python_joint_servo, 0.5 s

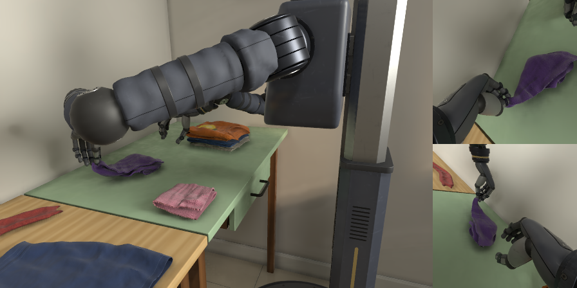R joints 34 34 -62 129 1 -75 56, 479 -40 900, 35 11 -93, 88 30 37, 35, tips 15 22 124, 21 72 125, 4 72 125, -13 73 122, -27 75 109. L joints 68 44 -76 86 75 -50 -2, 616 168 875, 0 0 -100, -74 68 0, 0, tips 15 -48 121, 23 -59 127, 3 -53 125, -12 -49 122, -28 -50 109. Torso joints 684. Base. Camera -70 824 1201, 39 -87 -31, -92 -39 -4
right.servo_j([0.596, 0.586, -1.074, 2.247, 0.010, -1.305, 0.969])
right.gripper.move(0.035)
right.move_thumb(0.015, 0.022, 0.124)
right.move_index(0.021, 0.072, 0.125)
right.move_middle(0.004, 0.072, 0.125)
right.move_ring(-0.013, 0.073, 0.122)
right.move_little(-0.027, 0.075, 0.109)
left.servo_j([1.181, 0.762, -1.333, 1.509, 1.315, -0.874, -0.028])
left.gripper.move(0.000)
left.move_thumb(0.015, -0.048, 0.121)
left.move_index(0.023, -0.059, 0.127)
left.move_middle(0.003, -0.053, 0.125)
left.move_ring(-0.012, -0.049, 0.122)
left.move_little(-0.028, -0.050, 0.109)
torso.move(0.684)
base.move(0.000, 0.000, 0.000)

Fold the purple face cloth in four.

right.servo_j([0.458, 0.489, -1.172, 2.155, -0.450, -1.246, 1.146])
right.gripper.move(0.036)
right.move_thumb(0.015, 0.021, 0.124)
right.move_index(0.021, 0.072, 0.126)
right.move_middle(0.004, 0.072, 0.126)
left.move_thumb(0.021, -0.078, 0.102)
left.move_index(0.020, -0.032, 0.114)
left.move_middle(0.005, -0.043, 0.119)
left.move_ring(-0.012, -0.050, 0.122)
left.move_little(-0.028, -0.051, 0.109)
